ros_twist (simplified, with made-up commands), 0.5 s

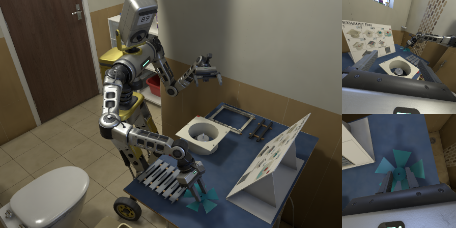R 569 -516 919, 48 -14 -86, -29 -96 0, 35. L 450 23 1106, 41 -91 -10, -91 -41 -1, 110. Base. Camera 722 -1214 1810, -30 76 -58, 94 35 -1

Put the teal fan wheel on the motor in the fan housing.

right_twist: {linear: {x: -0.043, y: 0.171, z: 0.140}, angular: {x: 0.00, y: 0.01, z: 0.00}}
right_gripper: {position: 0.032}
left_twist: {linear: {x: 0.000, y: 0.000, z: 0.000}, angular: {x: 0.00, y: 0.00, z: 0.00}}
left_gripper: {position: 0.110}
cmd_vel: {linear: {x: 0.000, y: 0.000}, angular: {z: 0.000}}
